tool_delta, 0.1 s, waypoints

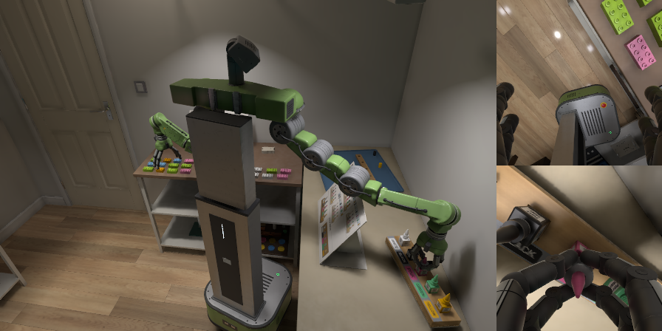R 617 966 773, 0 100 0, 64 0 -77, 1, tips 19 -8 146, 18 9 146, -18 6 146, -18 -8 145. L -516 899 1500, 0 100 0, 73 0 68, 126, tips 18 74 147, 18 -74 147, -18 -74 147, -18 74 147. Base. Camera 1061, -3 54 84, 100 5 0

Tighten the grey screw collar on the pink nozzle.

R500500499500500514499t500499500i500501500m500501500r500499500 L500500500500500500500 B500500500
